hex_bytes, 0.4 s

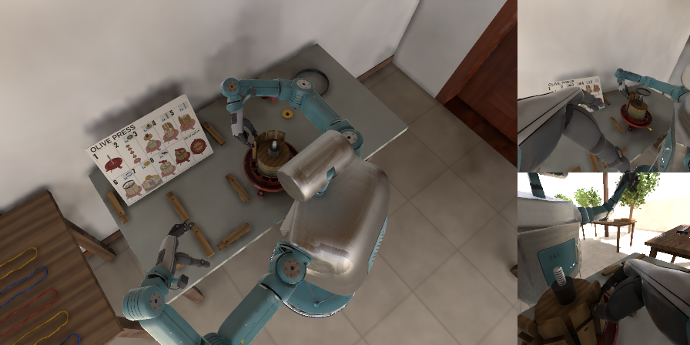R -5 1181 705, 62 73 -28, -39 -1 -92, 12, tips 15 28 125, 15 66 125, 7 44 63. L -155 942 236, 63 71 32, 44 0 -90, 96, tips 15 12 123, 21 -106 124, 4 -106 125. Base. Camera 2107, 1 90 43, 100 -1 0

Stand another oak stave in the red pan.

7937FA874800800800FFF8017F1800800800800800800800800800800800800800000800800800800800800800800800800800800
